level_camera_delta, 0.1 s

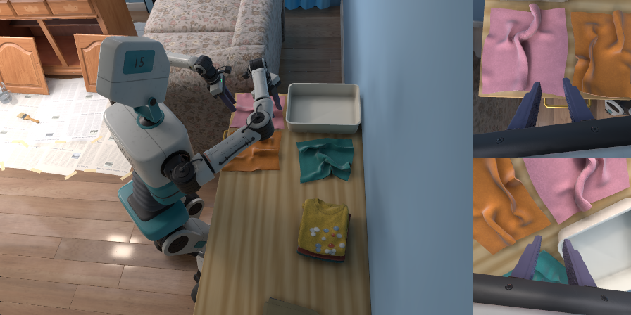R 15 1348 1256, 22 97 -3, 67 -13 73, 40. L -173 1373 1335, 37 93 -6, 3 -7 -100, 40. Base. Camera 1493, -9 79 60, 99 11 0

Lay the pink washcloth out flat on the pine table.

R502510513496482500500 L501510499502505499500
